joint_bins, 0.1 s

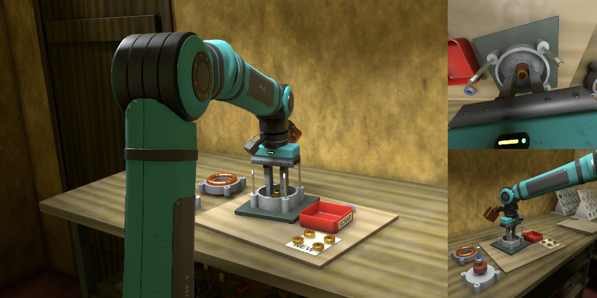R joints -12 9 100 0 71 11, 720 138 56, 0 0 -100, -2 100 0, 27. Camera -375 -445 509, 80 54 -26, 54 -84 -7

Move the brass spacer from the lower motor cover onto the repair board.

128 128 128 128 128 128 0
